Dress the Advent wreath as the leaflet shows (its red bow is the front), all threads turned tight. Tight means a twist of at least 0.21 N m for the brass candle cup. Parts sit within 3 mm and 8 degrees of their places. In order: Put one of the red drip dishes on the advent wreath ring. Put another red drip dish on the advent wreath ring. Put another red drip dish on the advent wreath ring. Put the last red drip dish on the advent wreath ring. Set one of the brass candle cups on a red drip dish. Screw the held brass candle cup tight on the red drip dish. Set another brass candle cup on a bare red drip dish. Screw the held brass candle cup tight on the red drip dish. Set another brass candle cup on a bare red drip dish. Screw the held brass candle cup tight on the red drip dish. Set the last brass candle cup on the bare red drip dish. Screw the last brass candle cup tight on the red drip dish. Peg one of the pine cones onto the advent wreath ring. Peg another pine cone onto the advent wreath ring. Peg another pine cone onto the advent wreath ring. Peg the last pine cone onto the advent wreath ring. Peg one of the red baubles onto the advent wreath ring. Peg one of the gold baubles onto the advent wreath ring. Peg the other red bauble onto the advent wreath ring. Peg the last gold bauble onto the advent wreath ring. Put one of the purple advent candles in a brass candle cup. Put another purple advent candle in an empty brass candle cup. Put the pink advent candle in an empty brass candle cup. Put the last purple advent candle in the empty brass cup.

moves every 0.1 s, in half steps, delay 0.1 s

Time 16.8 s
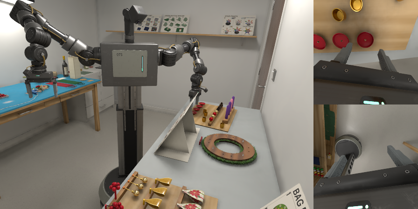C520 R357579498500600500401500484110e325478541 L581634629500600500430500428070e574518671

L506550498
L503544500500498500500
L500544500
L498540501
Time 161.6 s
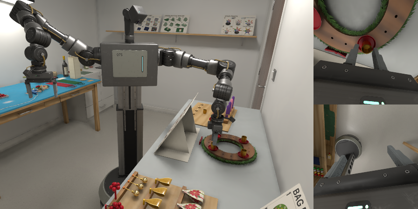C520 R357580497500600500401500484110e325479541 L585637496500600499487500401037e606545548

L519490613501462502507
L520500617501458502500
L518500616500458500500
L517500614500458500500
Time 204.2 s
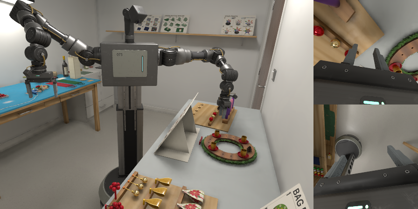C520 R357579498500600500401500484110e325478541 L621632578500600500510500400043e609532632

L519500613500492500500
L523500612500492500500
L528500611500492500500
L532500611500492500500e459490555
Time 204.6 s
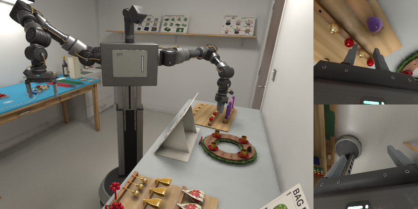C520 R357579498500600500401500484110e325478541 L624632598500600500515500401043e602529644

L535500611500490500500
L536500605500490500500
L539500606502492499500
L540502607502492499500
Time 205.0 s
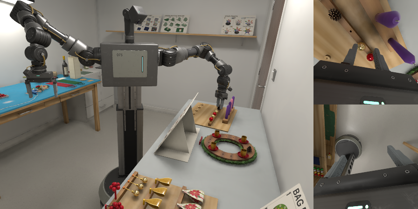C520 R357579498500600500401500484110e325479541 L632633623500600499522500402043e593526655

L538504601500492500500e484506519
L529514580500492500500
L519524556
L510520527502498499500
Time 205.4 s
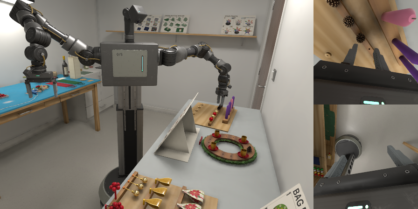C520 R357579498500600500401500484110e325478541 L638634640500600499526499404043e591527658

hold
hold
hold
hold
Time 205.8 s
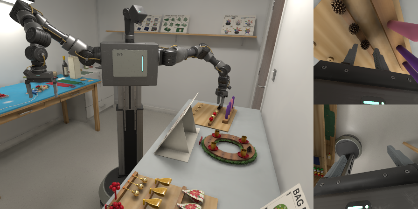C520 R357579498500600500401500484110e325478541 L639636644500600500527500404043e592529657

L497518502
L497536502
L498540501
L500532500
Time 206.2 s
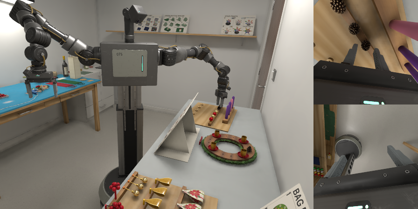C520 R357579498500600500401500484110e325478541 L639640644500600500527500404043e592531657

L500524500
L498518501
L498510501
hold
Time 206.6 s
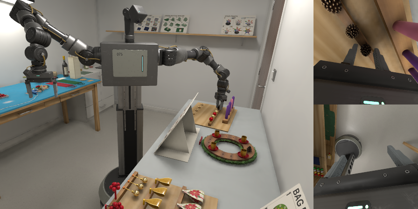C520 R357579498500600500401500484110e325478541 L639645644500600500527500404043e593535656

hold
L502500499500500500460
L500500500500500500460
L499500498500500500460
hold
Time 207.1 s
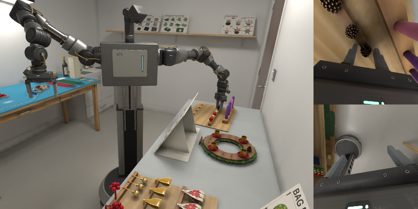C520 R357579498500600500401500484110e325478541 L639646644500600500527500404042e593535656

L500498500500500500472
hold
L500500500
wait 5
L500472500
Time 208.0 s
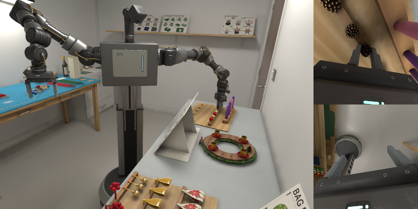C520 R357579498500600500401500484110e325478541 L639646644500600500527500404027e593535656

L498446494
L489430466500502500500
L480432433500504500500e494458502
L473448403500506500500e504472492
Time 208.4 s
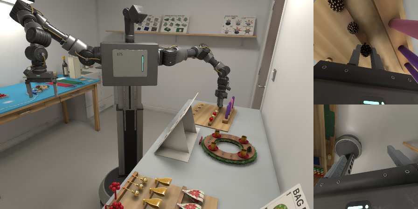C520 R357579498500600500401500484110e325478541 L638637642500600500527500404027e592529657

L472470391500506503500e516488481
L470488383500506503500e527502470
L472496384500506503500
L469498384500506500500
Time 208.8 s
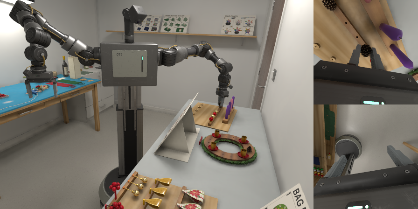C520 R357580498500600500401500484110e325479541 L633630621500600500523500403027e595525654

L469500384500506500500
L468500382500506500500e544520438
L469500384500506500500e543522433
L469500384498508501500e541524427
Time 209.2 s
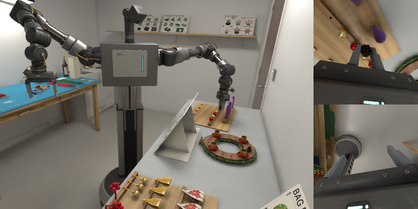C520 R357579498500600500401500484110e325478541 L626629597500600500519500402027e603528643

L470502385498508501500
L469500384500506500500
L469498384500506500500
L470500385500506500500
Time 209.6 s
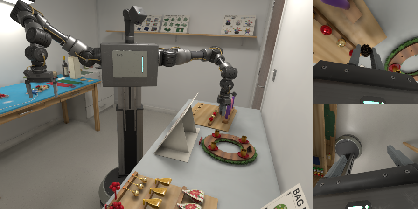C520 R357579498500600500401500484110e325479541 L620630574500600500514500401027e611532627

L470500385500506500500
L468500387500506500500
L470500385500506500500
L469500384500506500500e507516385
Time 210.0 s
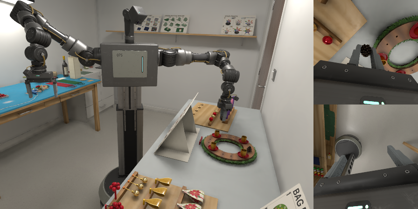C520 R357579498500600500401500484110e325479541 L614629550500600500510500400027e617537606

L469500384500506500500e500510386
L469498384499506498500e492508389
L469500384499506498500e485512389
L470498385500506500500e478510389
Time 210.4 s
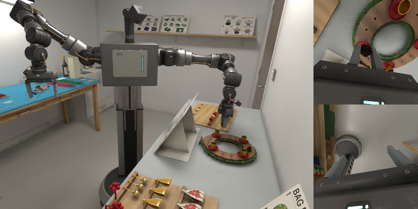C520 R357580498500600500401500484110e325479541 L608630527500600500506500400027e617539582

L469500384500506500500e470502388
L469502384500506500500e462494384
L468506387499506498500e456490386
L468514387499506498500e446494390
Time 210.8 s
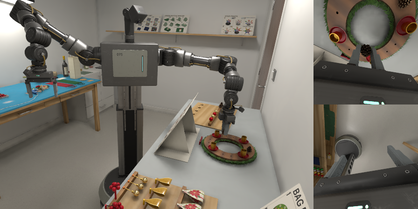C520 R357579498500600500401500484110e325478541 L601630500499600501501501400027e609540553

L473524396499506498500e441504397
L482540426499506498500e451520427
L493550463
L498540491
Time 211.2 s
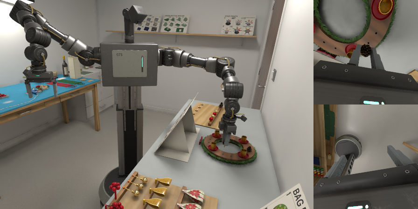C520 R357579497500600500401500484110e325478541 L596634483500600500497500400027e600541538

hold
hold
hold
hold
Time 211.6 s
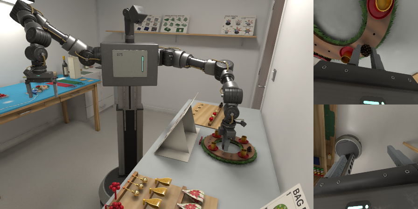C520 R357579498500600500401500484110e325478541 L596639481500600500497500400027e599544536

L496508498
L494516499
L496522501
L498520501
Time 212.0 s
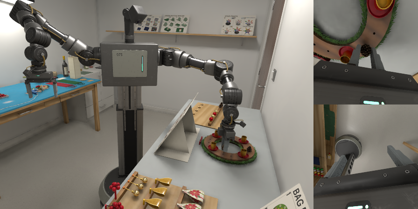C520 R357580497500600500401500484110e325478541 L595641481500600500497500400027e598545536

L498520501
L500518500
L500516500
L500512500
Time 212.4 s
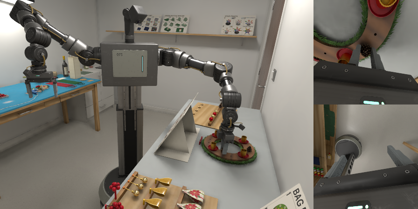C520 R357579498500600500401500484110e325478541 L595645481500600500497500400027e597547535

L500508500
hold
hold
hold
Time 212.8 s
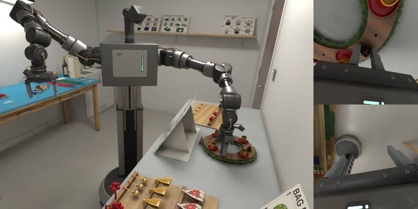C520 R357579498500600500401500484110e325478541 L595646481500600500497500400027e597548535

L500502500501500502513
hold
hold
hold
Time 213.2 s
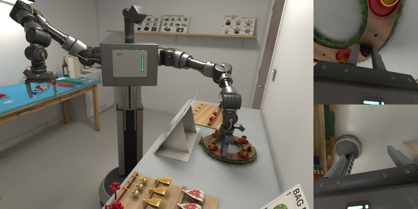C520 R357580498500600500401500484110e325478541 L595647481500600501497501400040e597548535

L500496500
L500478500
L500458503
L503440518
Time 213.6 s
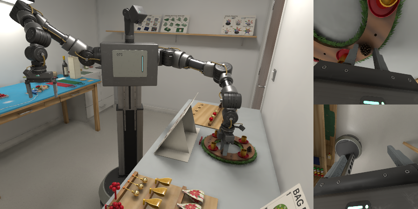C520 R357579497500600500401500484110e325478541 L595644481500600500497500400040e597548535

L507436540500498500500
L512450570500496500500
L514472596500496500503
L518490611500496500500
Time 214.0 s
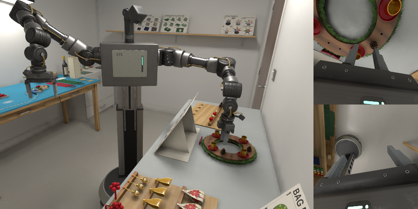C520 R357580497500600500401500484110e325478541 L597633491500600500498500400040e604541544

L517496614500494500500e546486606
L516500613501494502500
L514500614501494502500
L517502614501494502500
